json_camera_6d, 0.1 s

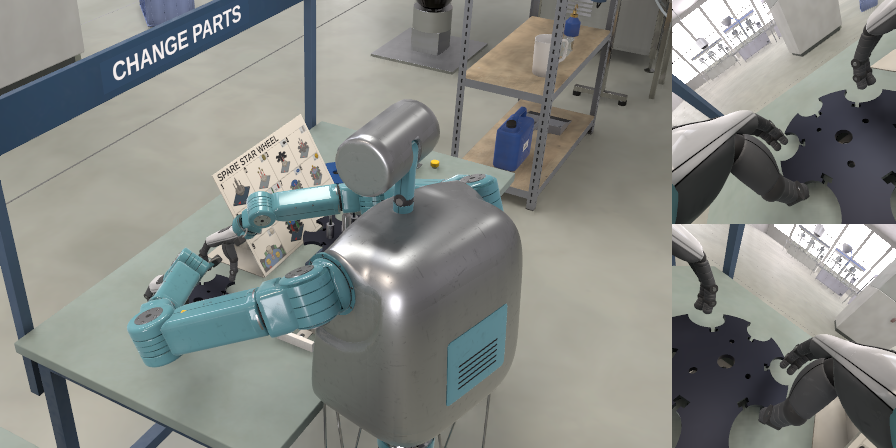R -293 120 2182, -9 91 41, -86 -27 42, 64, tips 15 7 124, 21 87 125, 4 86 125. L -384 202 2054, 8 75 66, 86 28 -42, 64, tips 15 -7 124, 21 -86 125, 4 -86 125. Base. Camera 1348, 1 -84 -54
{"right": {"position": [-0.293, 0.120, 2.182], "rotation": [-0.495, 0.313, -0.811, -0.864, -0.274, 0.422], "gripper": 0.064, "thumb": [0.015, 0.007, 0.124], "index": [0.021, 0.087, 0.125], "middle": [0.004, 0.086, 0.125]}, "left": {"position": [-0.384, 0.202, 2.054], "rotation": [0.501, -0.598, 0.626, 0.862, 0.281, -0.421], "gripper": 0.064, "thumb": [0.015, -0.007, 0.124], "index": [0.021, -0.086, 0.125], "middle": [0.004, -0.086, 0.125]}, "base": [0.000, 0.000, 0.000]}

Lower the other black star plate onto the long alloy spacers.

{"right": {"position": [-0.294, 0.120, 2.183], "rotation": [-0.495, 0.314, -0.810, -0.864, -0.279, 0.420], "gripper": 0.064, "thumb": [0.015, 0.007, 0.124], "index": [0.021, 0.086, 0.125], "middle": [0.004, 0.086, 0.125]}, "left": {"position": [-0.384, 0.202, 2.054], "rotation": [0.501, -0.598, 0.625, 0.862, 0.282, -0.422], "gripper": 0.064, "thumb": [0.015, -0.007, 0.124], "index": [0.021, -0.087, 0.125], "middle": [0.004, -0.086, 0.125]}, "base": [0.000, 0.000, 0.000]}
